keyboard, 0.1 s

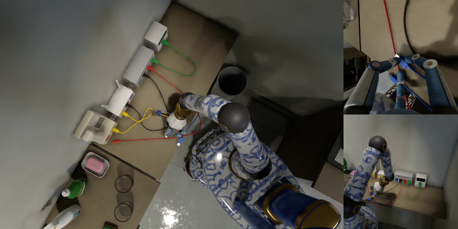R -20 1338 60, -33 81 -49, 59 58 56, 26, tips 0 -10 146, 17 10 147, -29 17 147. Base. Camera 1360, -1 99 11, 100 1 0

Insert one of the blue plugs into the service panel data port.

> x1
